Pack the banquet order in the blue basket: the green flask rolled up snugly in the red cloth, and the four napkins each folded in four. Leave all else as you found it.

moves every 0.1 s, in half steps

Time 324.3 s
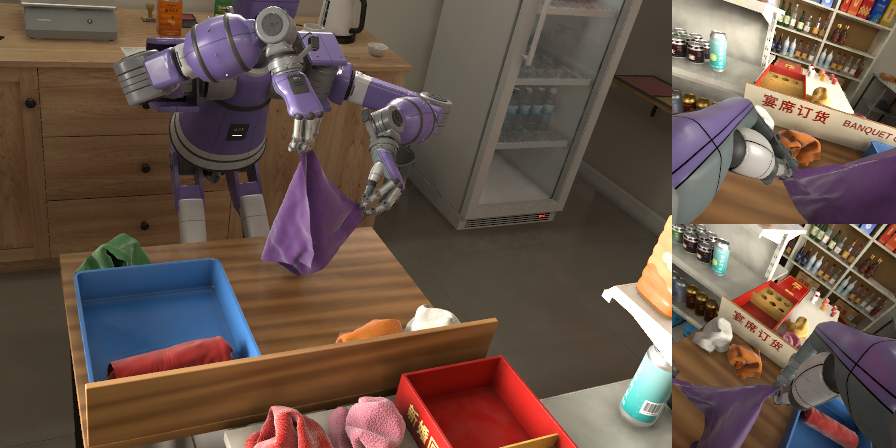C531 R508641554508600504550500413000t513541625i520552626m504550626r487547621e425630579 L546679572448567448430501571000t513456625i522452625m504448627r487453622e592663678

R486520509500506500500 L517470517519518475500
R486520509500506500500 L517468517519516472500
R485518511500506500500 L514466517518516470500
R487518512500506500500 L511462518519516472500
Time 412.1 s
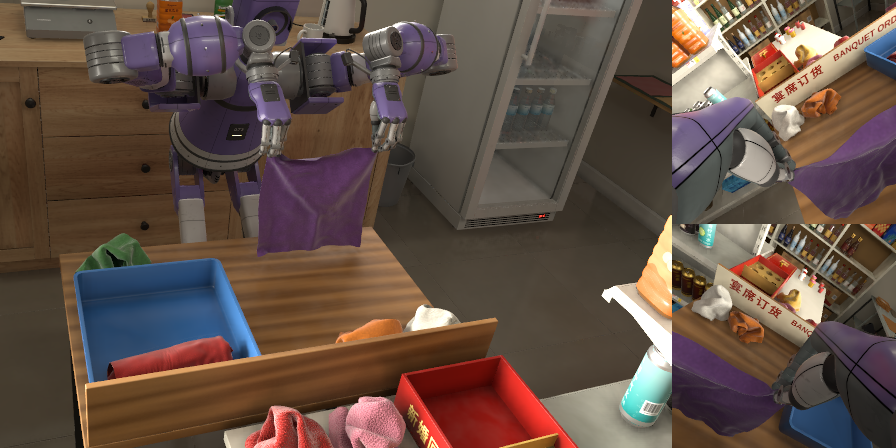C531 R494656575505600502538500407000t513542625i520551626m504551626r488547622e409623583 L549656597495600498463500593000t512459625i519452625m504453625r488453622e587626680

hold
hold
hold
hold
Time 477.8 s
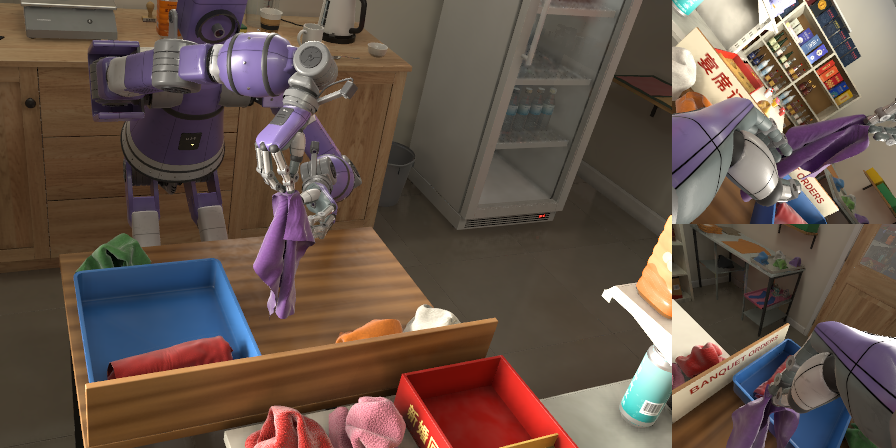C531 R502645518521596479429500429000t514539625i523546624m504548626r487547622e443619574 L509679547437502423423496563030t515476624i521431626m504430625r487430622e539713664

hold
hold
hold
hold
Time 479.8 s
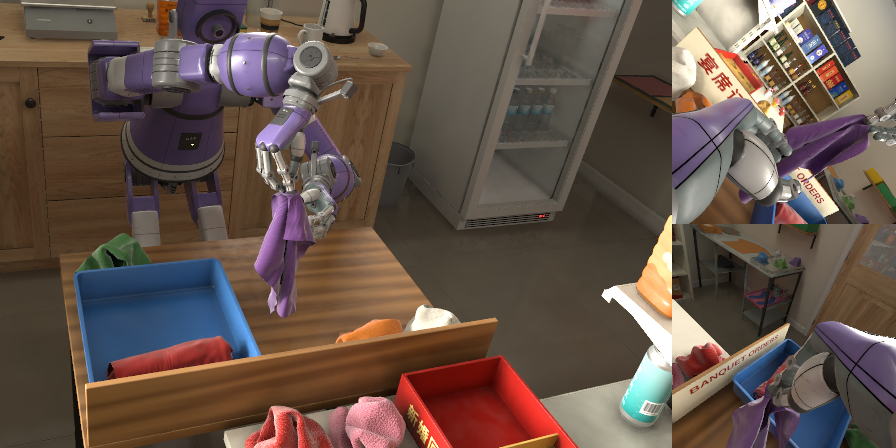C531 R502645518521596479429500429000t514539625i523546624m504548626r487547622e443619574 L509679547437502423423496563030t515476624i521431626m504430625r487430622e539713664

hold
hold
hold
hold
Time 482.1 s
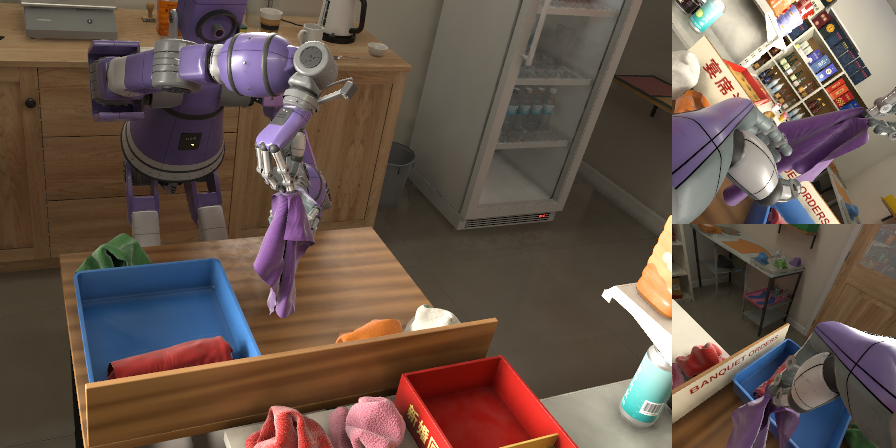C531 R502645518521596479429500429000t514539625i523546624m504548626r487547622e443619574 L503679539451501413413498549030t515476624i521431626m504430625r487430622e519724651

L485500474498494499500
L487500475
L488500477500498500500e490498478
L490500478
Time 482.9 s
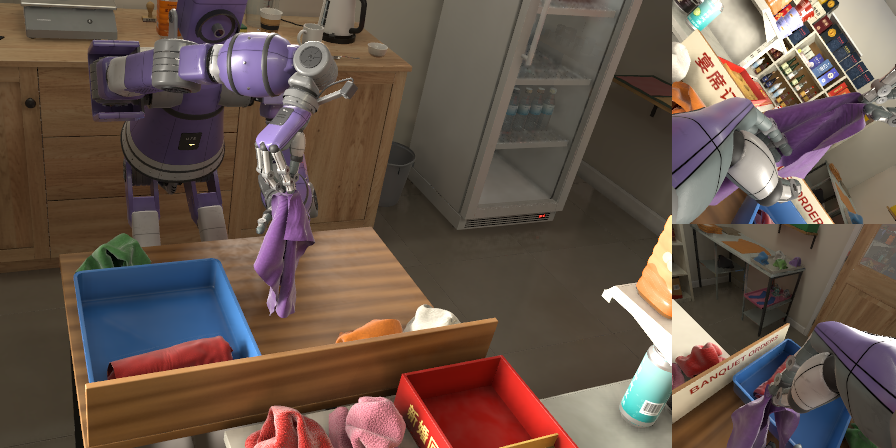C531 R502645518521596479429500429000t514539625i523546624m504548626r487547622e443619574 L498679530454501411411499546030t515476624i521431626m504430625r487430622e513724641

L499500483
hold
L500500497
hold
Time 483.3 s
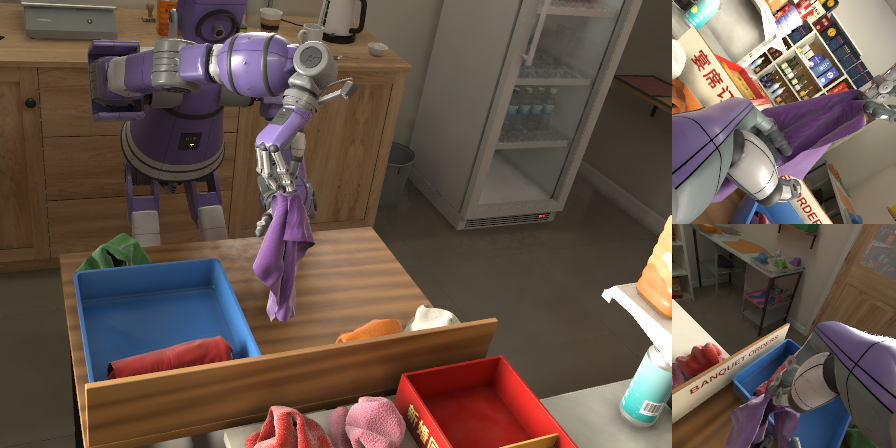C531 R502645518521596479429500429000t514539625i523546624m504548626r487547622e443619574 L498679527454501411411499546030t515476624i521431626m504430625r487430622e512724640

hold
Lt500499500i500501500r500501500
Lt500495500i500506500m500505500r500506500
hold
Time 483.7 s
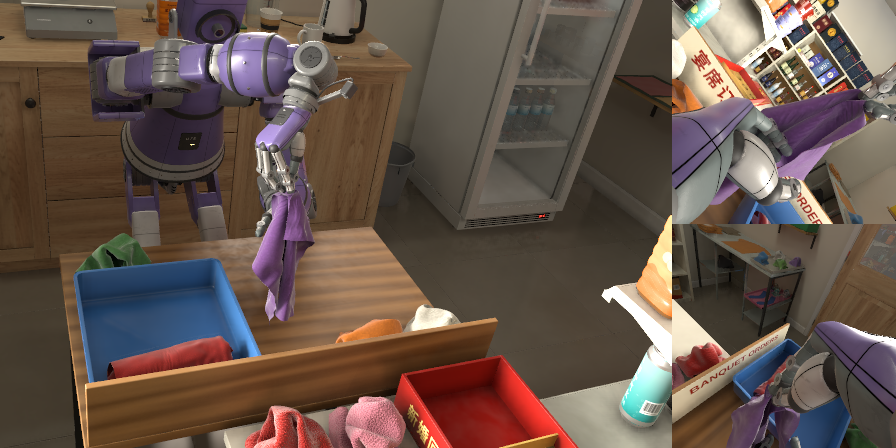C531 R502645518521596479429500429000t514539625i523546624m504548626r487547622e443619574 L498679527454501411411499546027t515474624i521433626m504432625r487432622e512724640

Lt500496500i500506500m500505500r500506500
Lt500496500i500506500m500505500r500506500
Li500506500m500505500r500506500
Lt500496500i500506500m500505500r500506500
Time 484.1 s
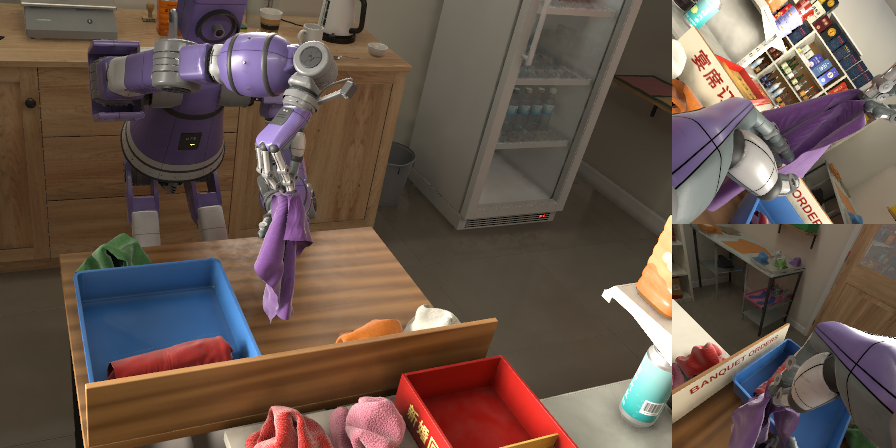C531 R502645518521596479429500429000t514539625i523546624m504548626r487547622e443619574 L498679527454501411411499546014t515469624i521441626m504439625r487440622e512724640

Lt500496500i500506500m500505500r500506500
Lt500496500i500507500m500505500r500506500
Lt500496500i500507499m500505500r500506500
Lt500496500i500507498m500505500r500506500
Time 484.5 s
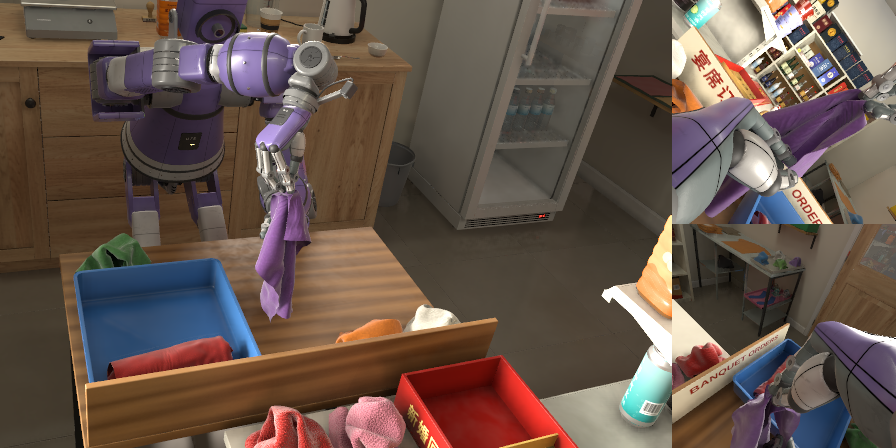C531 R502645518521596479429500429000t514539625i523546624m504548626r487547622e443619574 L498679527454501411411499546003t515464624i521449626m504445625r487448622e512724640

Lt500496500m500505500r500505499
Lt500495500m500506500
Lt500494500m500506500
Lt500493499
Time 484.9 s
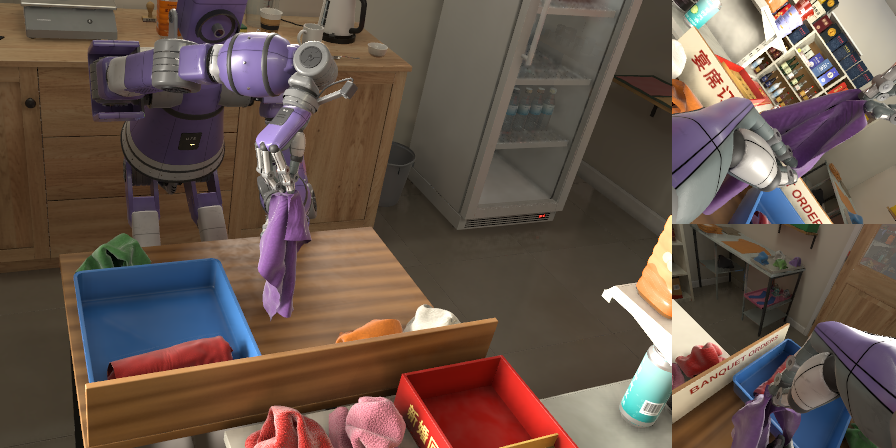C531 R502645518521596479429500429000t514539625i523546624m504548626r487547622e443619574 L498679527454501411411499546000t515463625i522450625m504451626r487453621e512724640

Lt500493499i499501500m500502499
Lt501488496i499506498m501504498
Lt501482494i498510497m501506497
Lt502478491i498513495m501507496
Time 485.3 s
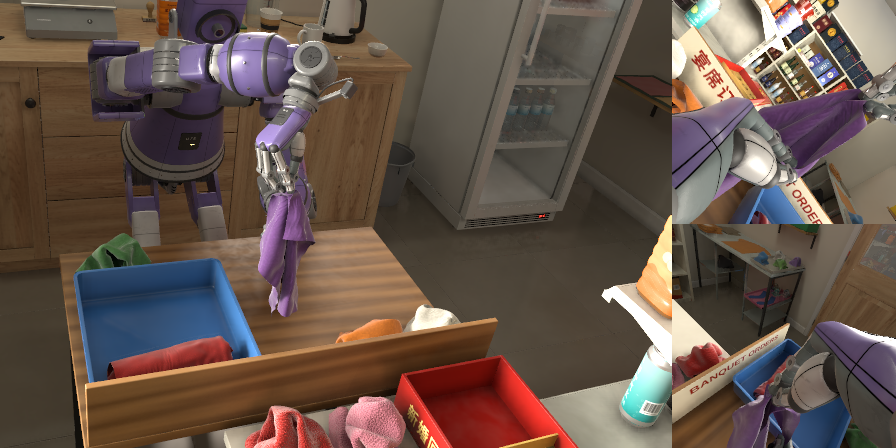C531 R502645518521596479429500429000t514539625i523546624m504548626r487547622e443619574 L498679527454501411411499546000t515462626i521449626m504452626r487453621e512724640

hold
hold
hold
hold
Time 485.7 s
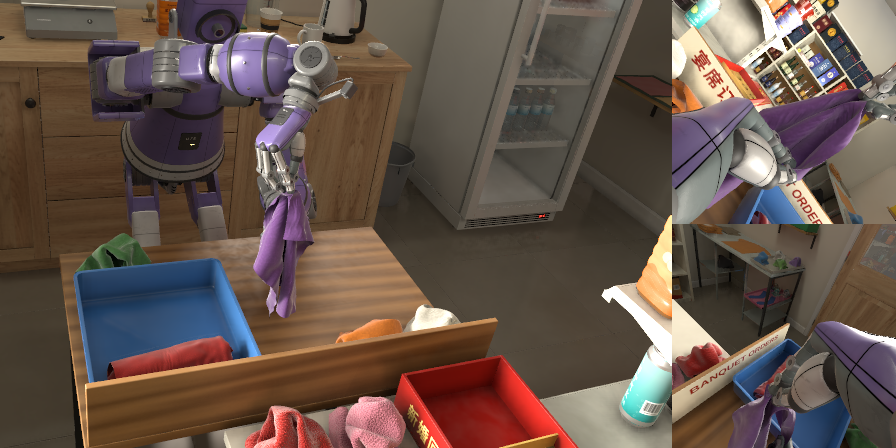C531 R502645518521596479429500429000t514539625i523546624m504548626r487547622e443619574 L498679527454501411411499546000t514462625i520450626m504452626r487453621e512724640

hold
hold
hold
hold
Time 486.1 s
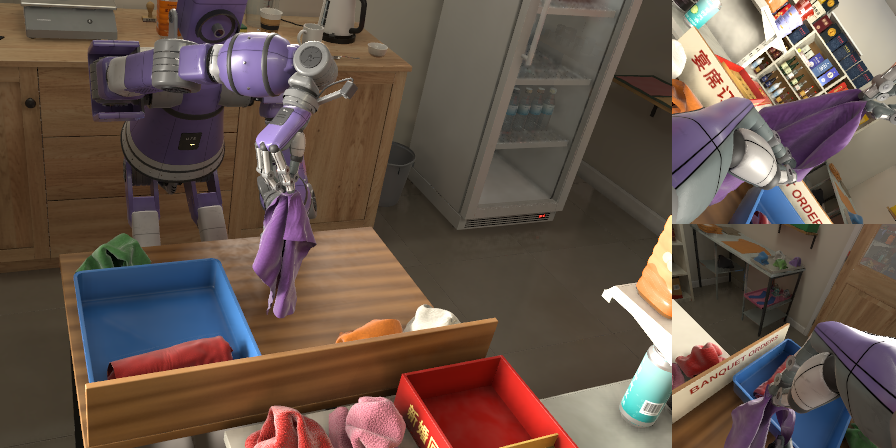C531 R502645518521596479429500429000t514539625i523546624m504548626r487547622e443619574 L498679527454501411411499546000t514462625i520450626m504452626r487453621e512724640

hold
hold
hold
hold
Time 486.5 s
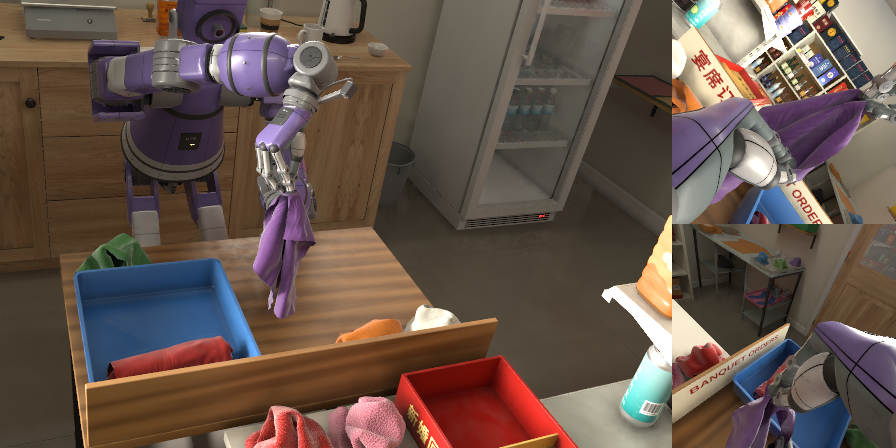C531 R502645518521596479429500429000t514539625i523546624m504548626r487547622e443619574 L498679527454501411411499546000t514462625i520450626m504452626r487453621e512724640

hold
hold
hold
hold
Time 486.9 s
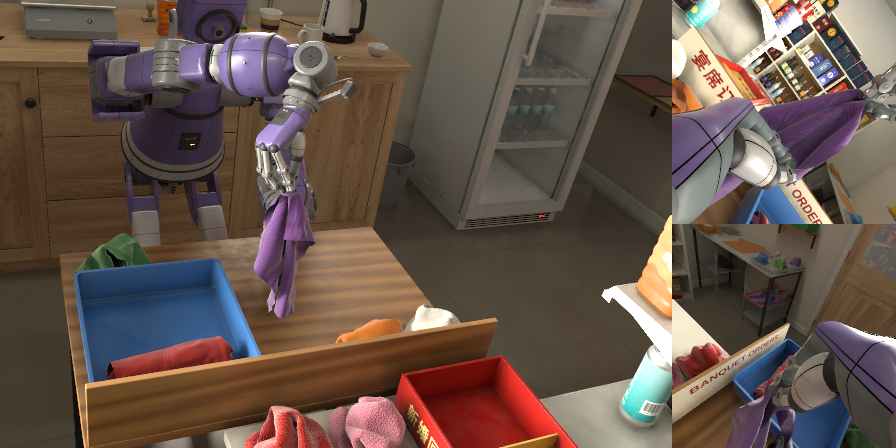C531 R502645518521596479429500429000t514539625i523546624m504548626r487547622e443619574 L498679527454501411411499546000t514462625i520450626m504452626r487453621e512724640

hold
hold
hold
hold
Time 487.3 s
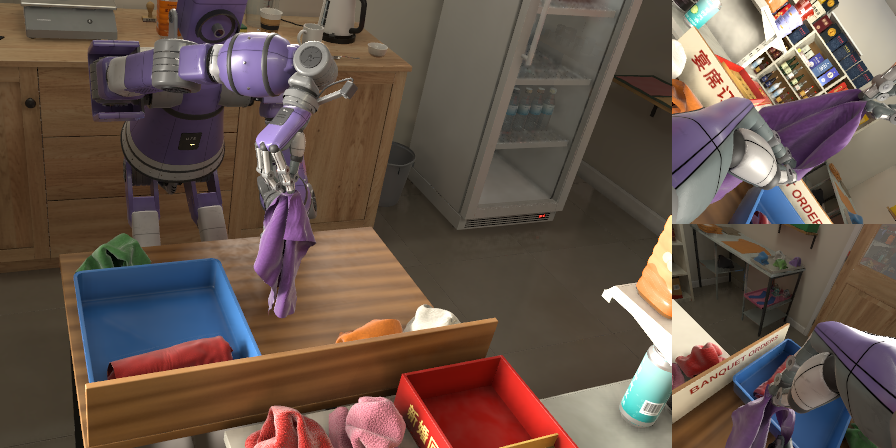C531 R502645518521596479429500429000t514539625i523546624m504548626r487547622e443619574 L498679527454501411411499546000t514462625i520450626m504452626r487453621e512724640

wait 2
Rt503521492
Rt502516494i497496498m500498498r500503500
Rt502502498i499506501m500509500r500508500
Rt501488499i500519502m500518500r499518500
Rt502485500i499522501m500515500r500521501
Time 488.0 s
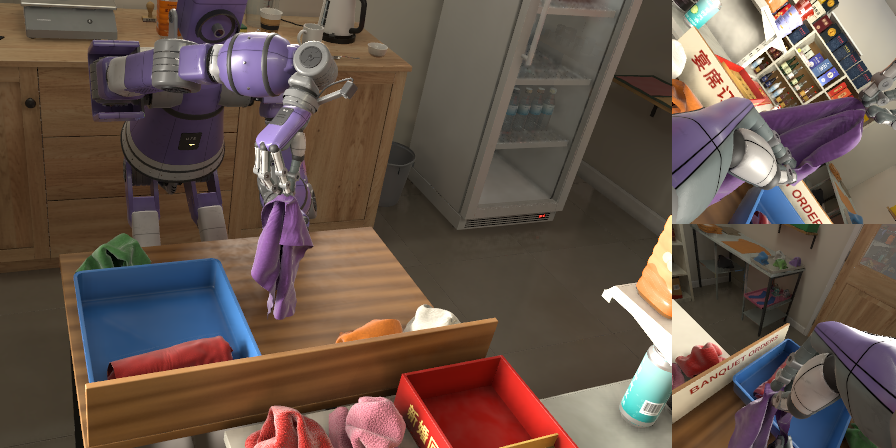C531 R502645518521596479429500429009t514534624i522556627m504560626r487560622e443619574 L498679527454501411411499546000t514462625i520450626m504452626r487453621e512724640

Rt502485500i499519499m500513500r500513500
Rt500493500i499509499r501506499
Rt500498500
hold
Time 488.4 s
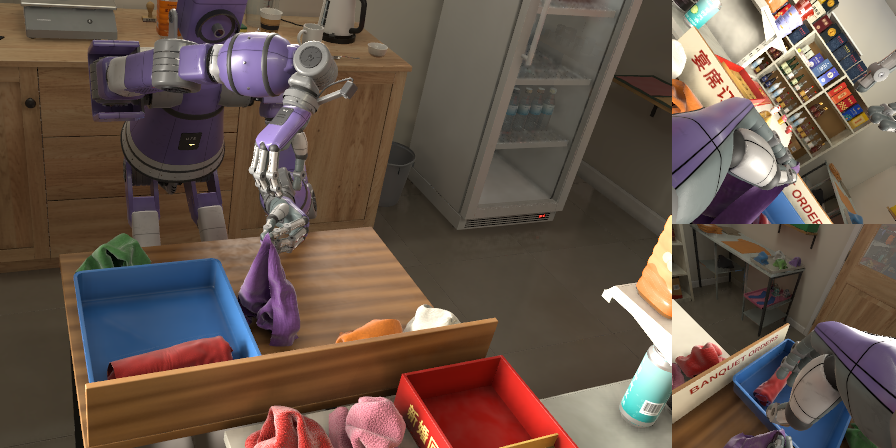C531 R502645518521596479429500429030t515524624i521570625m504569626r488570621e443619574 L498679527454501411411499546000t514462625i520450626m504452626r487453621e512724640

hold
hold
hold
hold
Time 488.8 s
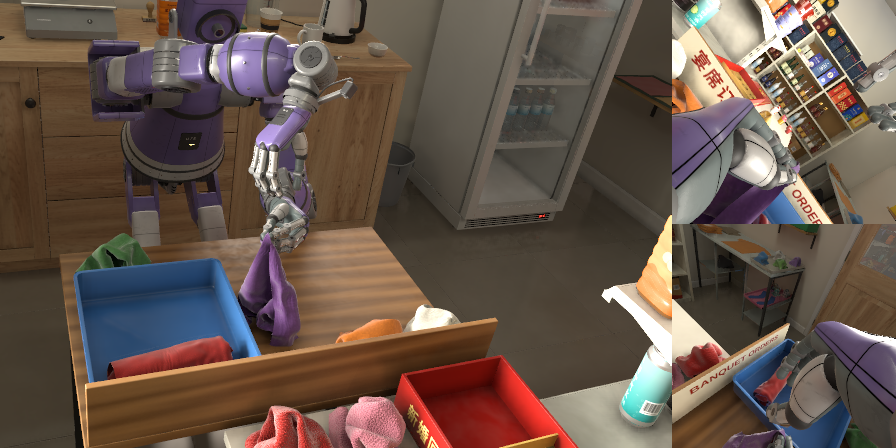C531 R502645518521596479429500429030t515524624i521570625m504569626r488570621e443619574 L498679527454501411411499546000t514462625i520450626m504452626r487453621e512724640

R500498500 L502498501
hold
L503498503
R498498499
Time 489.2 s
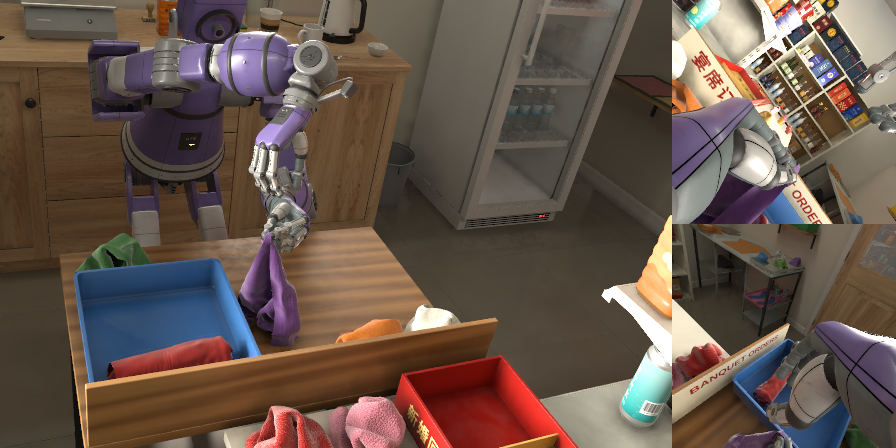C531 R502645518521596479429500429030t515524624i521570625m504569626r488570621e443619574 L498678528454501411411499546000t514462625i520450626m504452626r487453621e512724640

L502498504
R497496500 L502496504
R497496500500498500500 L503496505501502498500
R496494499500494500500 L505494507507506495500
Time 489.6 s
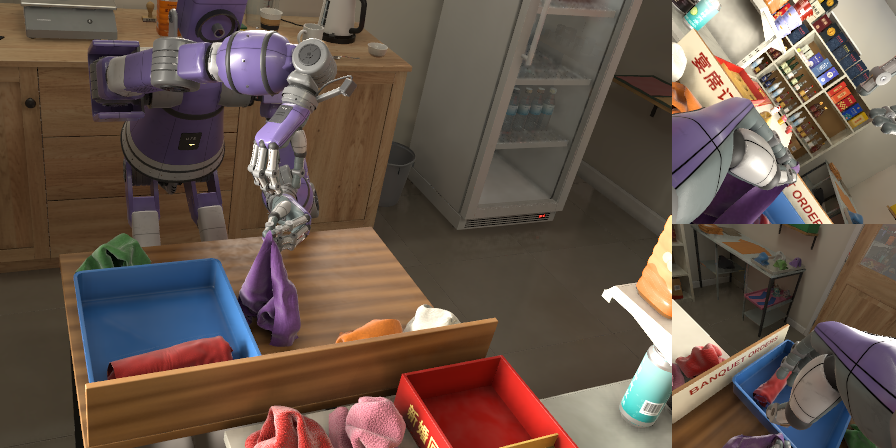C531 R502644517521596479430500428030t515524624i521570625m504569626r488570621e443619574 L499678529453502412412499547000t514462625i520450626m504452626r487453621e513723640

R487490497500486500500 L511488512512510492500
R477482493498482499500 L520480520518512489500
R463476491500480497500 L529474528520514486500
R457474492500478497500 L532470533522516484500e597438507
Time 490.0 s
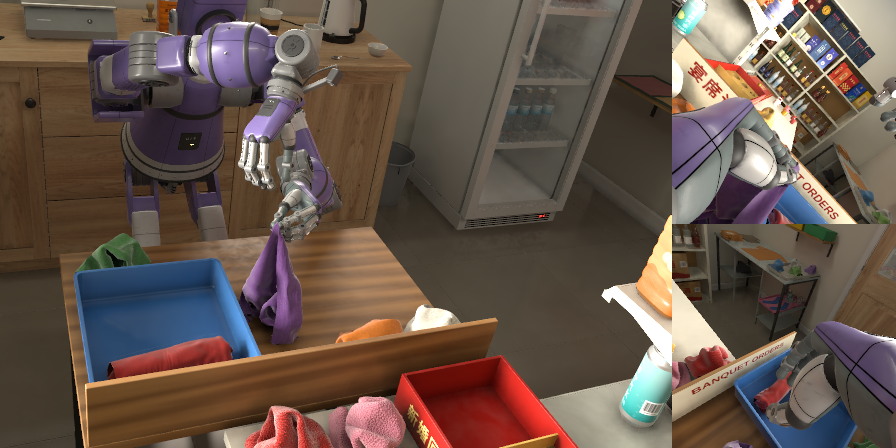C531 R496640516524595482440500420030t515524624i521570625m504569626r488570621e433615569 L503674533446517417416500555000t514462625i520450626m504452626r487453621e526717640

R454478492500476497500 L534466534523516483500
R456486493500476497500 L532464533523516483500
R456496496497474492500 L530462529523518483500
R453504499495472485500 L529458528523520480500
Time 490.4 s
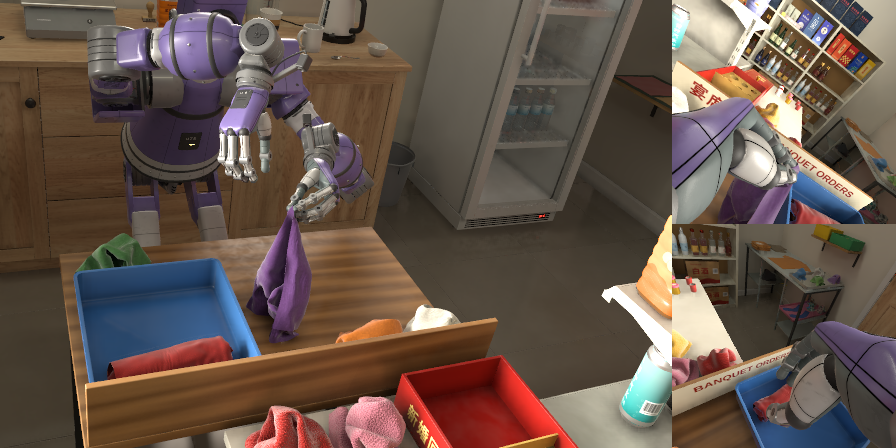C531 R488638515531594484455500411030t515524624i521570625m504569626r488570621e416614563 L509667540440536428423501564000t514462625i520450626m504452626r487453621e544703641

R448514505496468480500 L529452528522520477500
R447520509497468479500 L529448525522518477500
R446526514497468479500 L529444525522518477500
R447528518496468480500 L526444525522520477500
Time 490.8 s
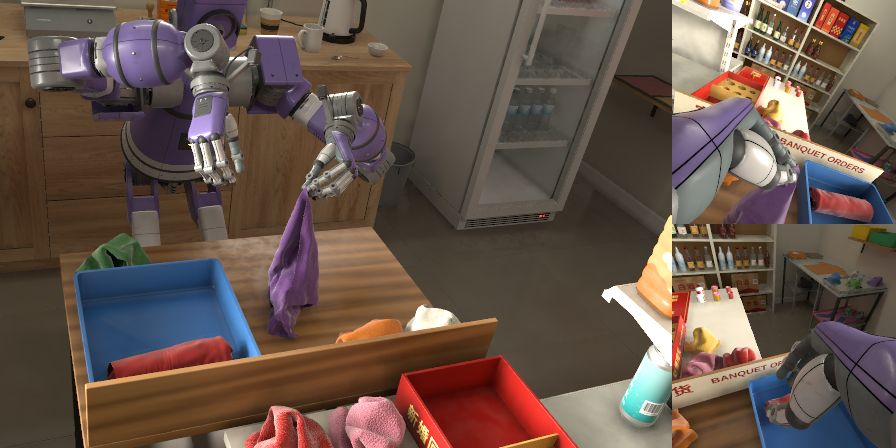C531 R479641517546588490474502404030t515524624i521570625m504569626r488570621e391620558 L514659545440554441431502572000t514462625i520450626m504452626r487453621e554686639

R452532522494468479500 L523444522521520476500
R461534524494468479500 L517444520521520476500
R471538525497470479500 L511448518521518476500
R478538526500470479500 L508450515520518477500
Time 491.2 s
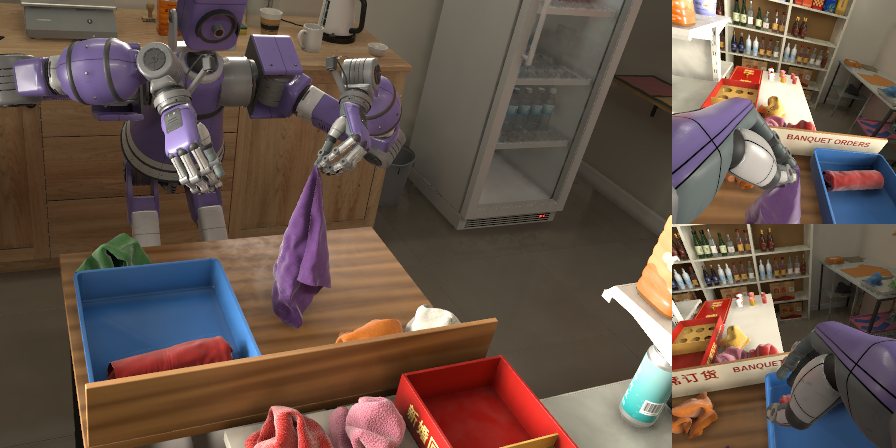C531 R471648522560580498496500400030t515524624i521570625m504569626r488570621e371632558 L518648551444572459442501582000t514462625i520450626m504452626r487453621e557671634

R485544529503468479500 L504454514517516478500
R492548530504468477500 L501454514514516475500
R498552533504470477500e452544519 L499456513514516475500
R504558535504470477500 L499456513514516475500e494436482
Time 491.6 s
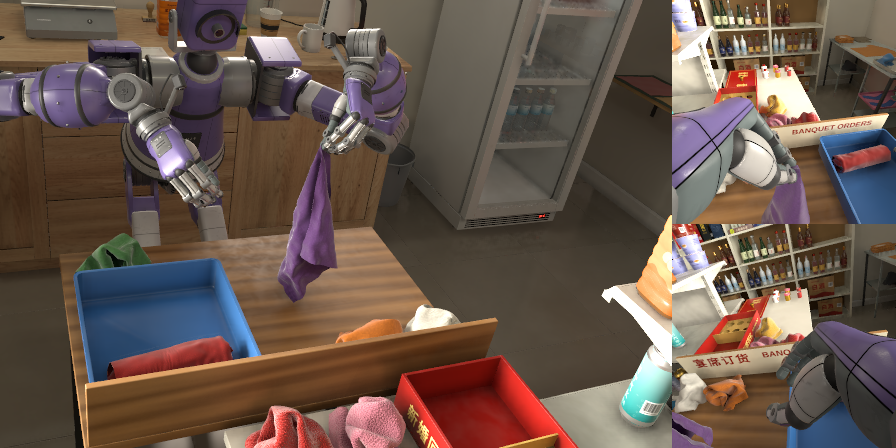C531 R469658530571568515520501402030t515524624i521570625m504569626r488570621e359643562 L519638554454586476454500589000t514462625i520450626m504452626r487453621e556659628

R510562538506470478500 L495458512513516476500e495430490
R516566540507470477500 L496458510513516476500e496424499
R512550529504480483500 L498470506509512484500
R505524512502490491500 L500486503504506493500
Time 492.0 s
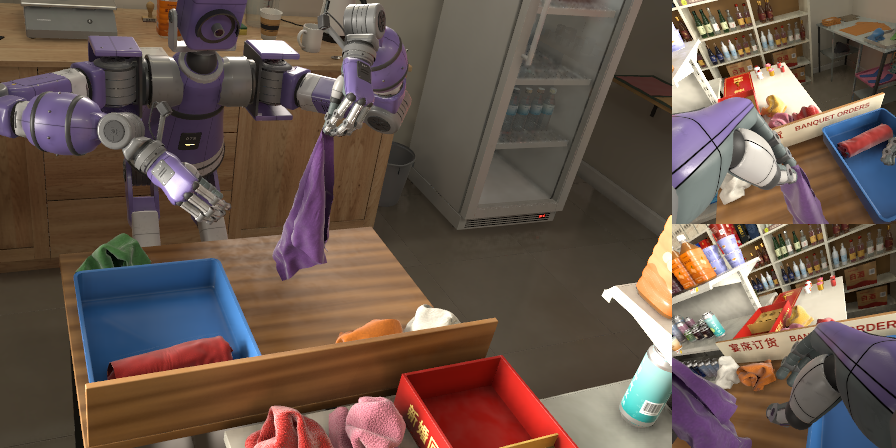C531 R472669538576558530537500407030t515524624i521570625m504569626r488570621e353651564 L519631557465593486462500593000t514462625i520450626m504452626r487453621e554645626

hold
hold
hold
hold
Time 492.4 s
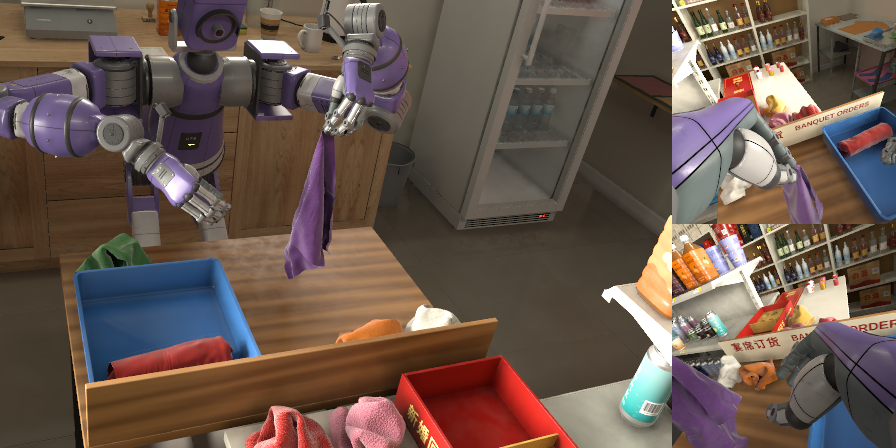C531 R472669538576557531538500407030t515524624i521570625m504569626r488570621e353651564 L519631557465593486463500593000t514462625i520450626m504452626r487453621e554645626

hold
hold
hold
hold
